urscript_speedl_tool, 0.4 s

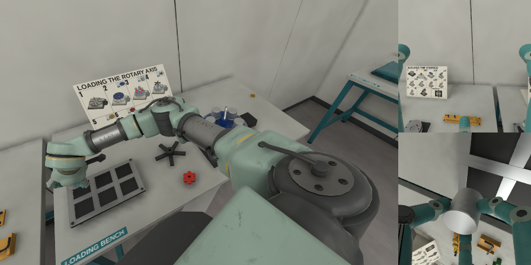R -445 563 313, -47 86 18, 10 26 -96, 40, tips 0 -29 146, 22 13 145, -26 16 146. L -554 40 -55, -64 7 76, 67 -43 61, 142, tips 0 82 147, 71 -41 147, -71 -41 147. Base. Head -46 46. Camera 674, 0 72 70, 100 0 0

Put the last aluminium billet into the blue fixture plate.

speedl(in_tool([-0.010, -0.004, -0.018, 0.00, 0.00, 0.00]), a=5) # right
rq_move(209) # right
set_thumb([0.000, 0.000, 0.000]) # right
set_index([0.003, 0.001, 0.002]) # right
set_middle([-0.001, -0.004, -0.001]) # right
speedl(in_tool([0.000, 0.001, -0.001, 0.00, 0.00, 0.00]), a=5) # left
rq_move(0) # left
set_thumb([0.000, 0.000, 0.000]) # left
set_index([0.000, 0.000, 0.000]) # left
set_middle([0.000, 0.000, 0.000]) # left
set_base([0.000, 0.000, 0.000])
set_head([0.00, 0.00])
